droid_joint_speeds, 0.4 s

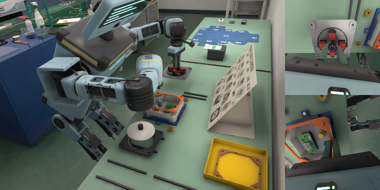R joints 127 12 -92 121 -86 87 23, 337 7 70, 0 -1 -100, -100 8 0, 6. L joints 121 63 -74 129 99 -102 49, 399 273 132, 0 0 -100, -30 -95 0, 27. Torso joints 336. Base. Camera 668 -869 700, -33 77 -55, 93 35 -7

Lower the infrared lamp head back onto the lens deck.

[-0.02, 0.00, -0.05, 0.00, -0.05, -0.04, -0.01, 1.00, -0.01, 0.00, -0.01, 0.00, -0.01, 0.01, 0.00, 1.00, 0.003, 0.000, 0.000, 0.000]
